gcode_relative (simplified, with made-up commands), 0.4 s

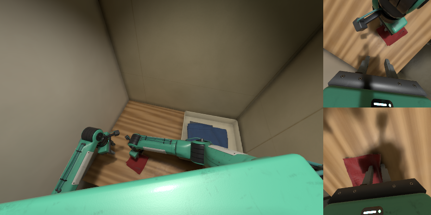R 425 111 14, -3 6 -100, 79 -61 -7, 23. L 433 246 162, 1 -15 -99, -100 -6 0, 45. Base. Head -9 52. Camera 129 -10 906, 61 -9 -79, -15 -99 0

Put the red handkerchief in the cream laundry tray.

T1 G91 G1 X-3.3 Y1.4 Z-0.8 A-0.8 B-1.0 C0.1 S15.7
